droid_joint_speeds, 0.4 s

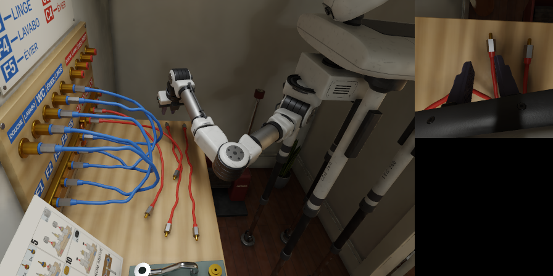R joints -43 81 76 118 -88 -79 1, 684 -205 113, 13 -44 -89, -96 -27 -1, 29. Torso joints 641. Camera 737 754 709, -19 -78 -60, -98 15 12

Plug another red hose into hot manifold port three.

[0.01, -0.15, 0.19, 0.01, 0.13, 0.11, 0.20, 0.73, 0.001]
